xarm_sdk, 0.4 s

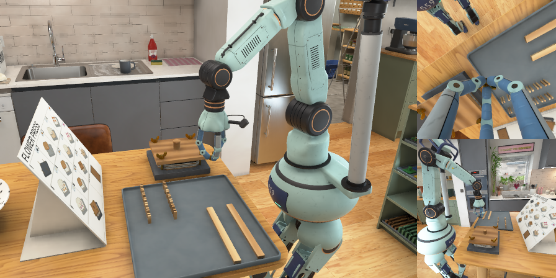R 347 74 1061, 0 1 -100, 86 50 0, 8, tips 0 -10 147, 8 5 146, -13 8 147. Base. Camera 654 996 1545, -28 -87 -40, -96 29 2
arm.set_servo_cartesian([347.1, 73.7, 1060.9, 179.8, -0.3, 120.3])
arm.set_gripper_position(45)
arm.move_thumb(0.0, -10.5, 146.5)
arm.move_index(8.1, 4.7, 146.4)
arm.move_middle(-13.1, 8.3, 147.5)
base.move(0.0, 0.0, 0.0)

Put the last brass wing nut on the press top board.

arm.set_servo_cartesian([354.8, -1.1, 1064.3, 180.1, -0.1, 157.4])
arm.set_gripper_position(0)
arm.move_thumb(0.0, -4.0, 143.5)
arm.move_index(2.2, 1.6, 143.3)
arm.move_middle(-4.2, 2.0, 143.1)
base.move(0.1, 0.0, 0.0)
